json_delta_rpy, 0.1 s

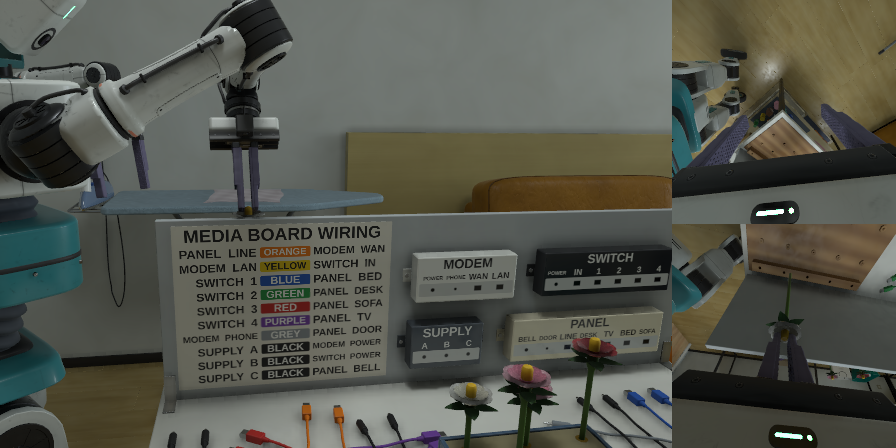R 374 -248 341, -31 -41 -86, 79 -61 1, 13. L 381 205 314, 5 -14 -99, 95 30 0, 128. Base. Camera -272 -1004 538, 74 63 -23, 65 -76 2

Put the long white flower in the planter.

{"right": {"position": {"x": 9.0, "y": -9.7, "z": 18.7}, "rotation": {"roll": 0.0, "pitch": -0.4, "yaw": 3.7}, "grip": 0.00}}
